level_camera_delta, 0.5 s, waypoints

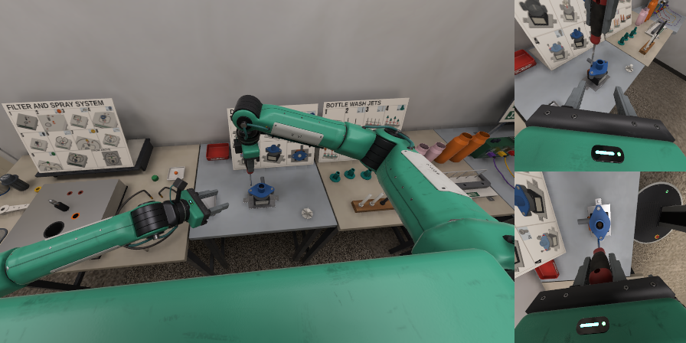R -25 503 413, 0 100 0, 18 0 -98, 33. L -125 547 298, 67 50 54, 64 -1 -77, 55. Base. Head -5 53. Camera 1622, 0 80 60, 100 0 0

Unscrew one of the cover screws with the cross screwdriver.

R503510492501423500467 L500500500 B500500500 E499499
